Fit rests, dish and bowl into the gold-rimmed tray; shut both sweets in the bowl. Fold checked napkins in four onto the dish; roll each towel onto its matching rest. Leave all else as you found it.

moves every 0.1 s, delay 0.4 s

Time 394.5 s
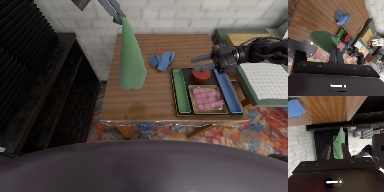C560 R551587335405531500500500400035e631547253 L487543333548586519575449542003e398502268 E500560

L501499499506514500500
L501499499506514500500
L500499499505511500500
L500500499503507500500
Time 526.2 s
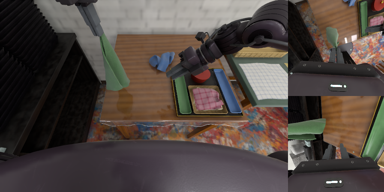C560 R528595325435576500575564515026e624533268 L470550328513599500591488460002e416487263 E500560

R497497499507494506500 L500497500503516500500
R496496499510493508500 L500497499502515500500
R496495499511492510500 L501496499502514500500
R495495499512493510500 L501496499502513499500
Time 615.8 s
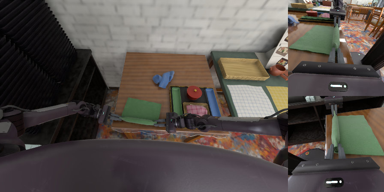C560 R518681302414550511513500599012e616583269 L466681310594531487486500401005e392590273 E503560

hold
hold
hold
hold
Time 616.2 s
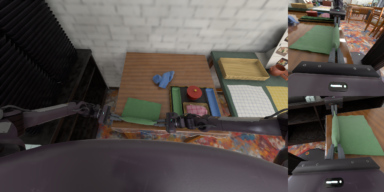C560 R518681302414550511513500599010e616583269 L466681310594531487486500401005e392590273 E503560

R501494502 L500493501
R501487505499500500500 L500487503499499500500
R501481507497500501497 L500482505497498501500e492487501
R501477509496500501500 L499478506496498501500e491484502
R502476511494500501500 L500476508494498500500e493487502
R502476513492500501500 L501477509492497500500e494489501
R502477514491500501500 L501478510491497501500
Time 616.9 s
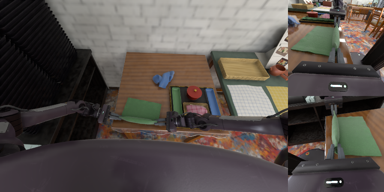C560 R519677304414550510513502599010e617580269 L466677311594531488487499401005e389587272 E503560

R502477513491500501500 L502478510491497501500
R503477513490501501500 L502477510490497501500
R503476513488501501500 L502476511489496501500
R503477513486501501500 L502477510487496501500
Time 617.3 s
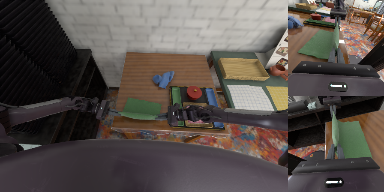C560 R519669309413550506513510599008e619576270 L466669314594531488491491401005e386582272 E503560

R502478513484502502500 L502478510485496501500
R502480511484502502500 L503479509483496501500
R503483510486501501500 L503479508482495501500
R503483510485502501500 L502480508482495501500
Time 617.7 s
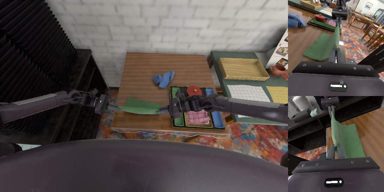C560 R520659315413549499514526596008e620571271 L467659319594531488496475403005e384579272 E503560

R503483509483503501500 L502483507483496501500
R503484508482503501500 L502485506484497501500
R502486508482503501500 L502488506484497501500
R502489506482503502500 L502490505483496501500
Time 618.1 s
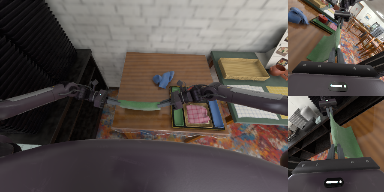C560 R521650320412546491515547587008e619569274 L468650324595529487503452412005e384577272 E503560

R502492505483504502500 L502491505482496501500
R502493504483504501500 L502493504482497501500
R502493503483503501500 L502492504482497501500
R501493503483503501500 L501493504482497501500
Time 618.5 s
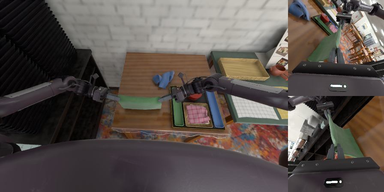C560 R522643324410541483518569570008e617568277 L468643327595527485508431428005e384576273 E503560

R501494504483503501500 L501493503482497501500
R502495504483504501500 L502494503482497501500
R501495503482504501500 L502496502482497501500
R501497501482504501500 L501497501483496501500
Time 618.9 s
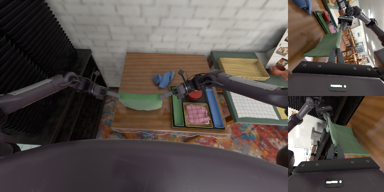C560 R523640327408534478520585548008e615570279 L469640329596524483513414450005e386578275 E503560

R501498501482504501500 L501498501483496501500
R501499500482504501500 L501499500482497501500
R501499500482504501500 L501498500481497501500
R502499500482504501500 L501499500481496501500
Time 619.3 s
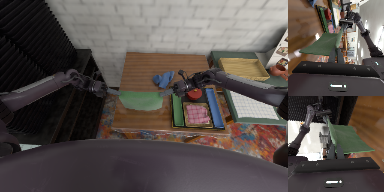C560 R524638328407526475521595522007e612573280 L470638331596521481516404476005e388579277 E503560

R502499500482504501500 L502500500482497501500
R501499500482503501500 L502499500482497501500
R501500500482503501500 L501499500482497501500
R501500499482504501500 L500500499482497501500
